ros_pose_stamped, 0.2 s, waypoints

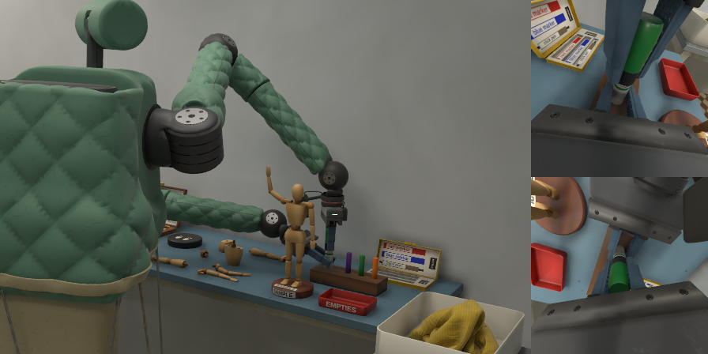R 548 -533 112, 0 -1 -100, 96 27 0, 26. L 547 -533 64, -23 -88 -41, -97 25 0, 23. Base. Camera -1553 -741 691, 97 19 -18, 20 -98 5
right_pose: {position: {x: 0.5479, y: -0.5328, z: 0.1121}, orientation: {x: 0.603, y: 0.798, z: -0.004, w: 0.002}}
right_gripper: {position: 0.0258}
left_pose: {position: {x: 0.5474, y: -0.5334, z: 0.0641}, orientation: {x: 0.513, y: -0.663, z: 0.333, w: 0.431}}
left_gripper: {position: 0.0227}
base: {forward: 0.0000, left: 0.0000, turn_left: 0.000}

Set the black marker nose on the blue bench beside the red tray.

right_pose: {position: {x: 0.5485, y: -0.5316, z: 0.1133}, orientation: {x: 0.475, y: 0.880, z: -0.003, w: -0.002}}
right_gripper: {position: 0.0004}
left_pose: {position: {x: 0.5475, y: -0.5339, z: 0.0639}, orientation: {x: 0.514, y: -0.664, z: 0.333, w: 0.429}}
left_gripper: {position: 0.0000}
base: {forward: -0.0001, left: 0.0000, turn_left: 0.000}
